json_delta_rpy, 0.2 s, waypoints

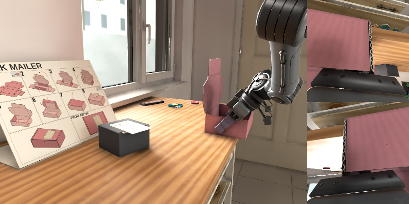R 357 -92 771, 66 1 -76, -6 100 -5, 14. L 342 129 769, 65 8 -76, -6 100 5, 15. Base. Camera 135 974 1034, 49 -85 -20, -87 -50 0

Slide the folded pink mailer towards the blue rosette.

{"right": {"position": {"x": -0.9, "y": -0.5, "z": -1.6}, "rotation": {"roll": -1.1, "pitch": -1.1, "yaw": 0.2}, "grip": 0.10}, "left": {"position": {"x": 0.1, "y": 0.3, "z": -9.6}, "rotation": {"roll": 1.1, "pitch": -1.3, "yaw": 0.6}, "grip": 0.14}}
